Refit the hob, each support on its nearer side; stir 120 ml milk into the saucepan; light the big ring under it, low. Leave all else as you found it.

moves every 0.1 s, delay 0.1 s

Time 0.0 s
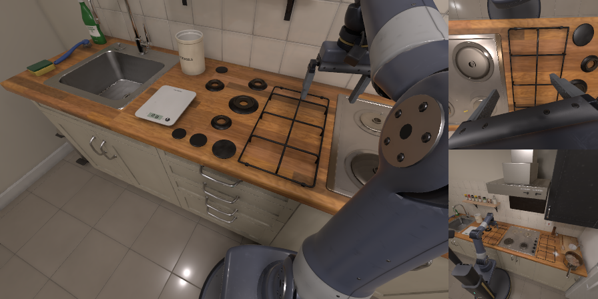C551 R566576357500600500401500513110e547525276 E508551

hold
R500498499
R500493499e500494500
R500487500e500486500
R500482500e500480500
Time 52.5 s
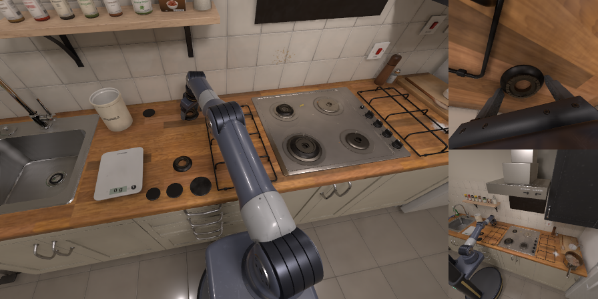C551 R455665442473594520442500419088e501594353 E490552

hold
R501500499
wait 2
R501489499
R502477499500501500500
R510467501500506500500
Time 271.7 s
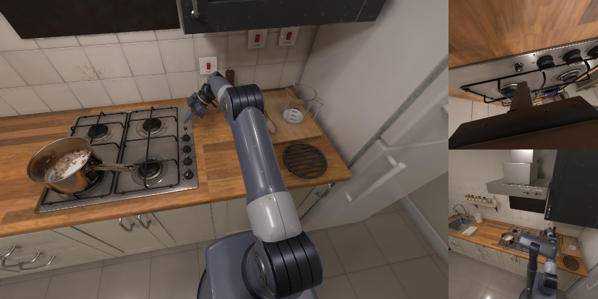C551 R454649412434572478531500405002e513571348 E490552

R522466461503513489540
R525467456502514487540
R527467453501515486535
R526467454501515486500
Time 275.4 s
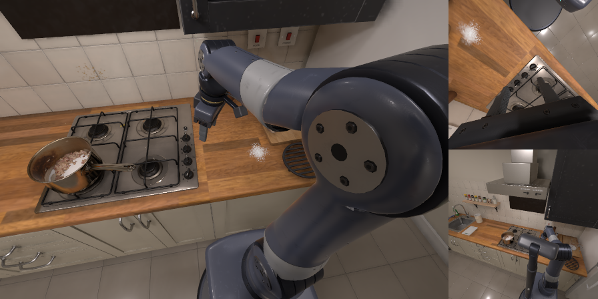C551 R488606353484598506465500406060e530523277 E490552

hold
hold
hold
hold
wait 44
done
